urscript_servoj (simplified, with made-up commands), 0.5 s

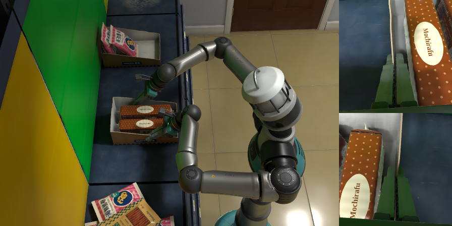R joints 89 67 -85 105 -113 66 42, 524 -292 1260, 59 0 -81, 0 -100 0, 2. L joints 88 -1 -91 98 -140 96 96, 468 -123 1251, 74 0 -67, 0 -100 0, 2. Torso joints 479. Camera 358 757 2643, 2 -58 -81, -100 2 -3
right: servoj([1.5604, 1.1641, -1.4815, 1.8329, -1.9672, 1.1592, 0.7405])
right: rq_move(248)
left: servoj([1.5337, -0.0129, -1.5907, 1.7062, -2.4374, 1.6717, 1.6833])
left: rq_move(248)
set_torso([0.479])

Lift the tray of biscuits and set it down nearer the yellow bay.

right: servoj([1.5533, 1.1686, -1.4830, 1.8373, -1.9726, 1.1511, 0.7431])
right: rq_move(200)
left: servoj([1.5270, -0.0171, -1.5978, 1.7010, -2.4456, 1.6685, 1.6867])
left: rq_move(216)
